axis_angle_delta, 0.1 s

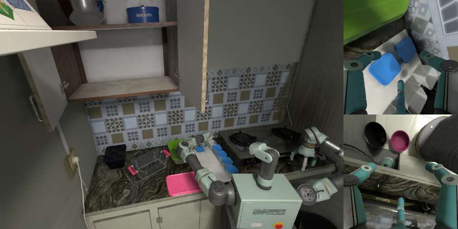R 326 -401 1013, 0 0 -100, 0 100 0, 118, tips 0 -67 147, 58 34 146, -58 34 146. L 717 244 915, 63 18 -75, 73 20 66, 95, tips 0 56 147, 48 -28 147, -48 -28 147. Base. Camera -636 398 1864, 90 6 -43, 4 -100 -4

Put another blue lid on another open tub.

right position: 0.0 0.0 0.0; gripper: 11.8; thumb: 0.0 0.0 0.0; index: 0.0 0.0 0.0; middle: 0.0 0.0 0.0
left position: -0.1 0.0 -2.6; rotation: -0.72 -0.21 0.66 0.4; gripper: 8.8; thumb: 0.0 -0.3 0.0; index: -0.4 0.3 0.0; middle: 0.4 0.2 0.0
base: 0.0 0.0 0.0
